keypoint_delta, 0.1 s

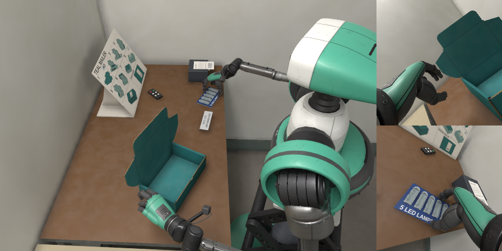R 113 1008 1261, -2 100 -1, -85 -1 52, 67, tips 14 11 125, 23 94 127, 7 92 125, -10 40 60, -21 40 54. L -150 889 526, -52 69 50, 52 72 -46, 39, tips 15 -20 124, 24 -74 125, 7 -74 126, -10 -40 66, -21 -39 60. Base. Camera 1028, -1 71 71, 100 2 0

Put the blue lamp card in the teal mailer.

R512506497503499484504502515t501492500i500503500m500499500r499501498l500501498 L500500501500500500500500500t500500500r500500500l500500500 B500500500
